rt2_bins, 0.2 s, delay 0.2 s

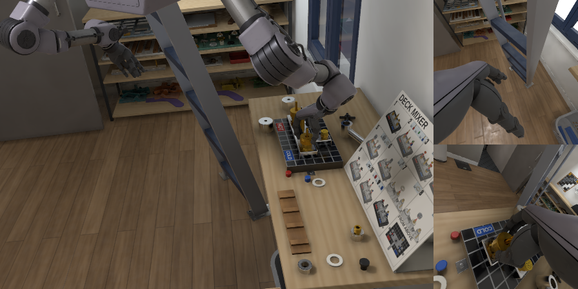R 223 -425 94, -1 -1 -100, 23 97 -1, 36, tips 15 22 124, 23 72 125, 5 74 125, -12 43 56, -28 40 50. L 158 250 219, 9 -53 -84, -70 -63 33, 96, tips 15 12 123, 26 -105 124, 5 -106 125, -16 -106 122, -40 -102 103. Base. Camera -828 -941 867, 63 54 -56, 60 -80 -10

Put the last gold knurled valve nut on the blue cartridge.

0 128 128 128 128 129 65 198 128 128 128 128 128 128 128 128 128 128 128 128 128 128 128 128 128 128 128 128 128 0 128 128 128 128 128 128 128 128 128 128 128 128 128 128 128 128 128 128
